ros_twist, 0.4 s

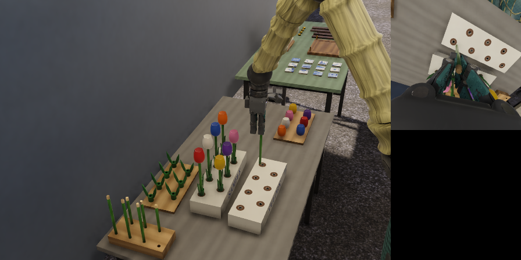R 392 -691 241, 0 0 -100, 31 95 0, 8. Base. Camera 619 574 1043, 1 -85 -53, -100 3 -5

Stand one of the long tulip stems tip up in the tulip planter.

twist: {linear: {x: -0.006, y: -0.008, z: -0.004}, angular: {x: 0.00, y: 0.00, z: 0.00}}
gripper: {position: 0.000}
cmd_vel: {linear: {x: 0.000, y: 0.000}, angular: {z: 0.000}}
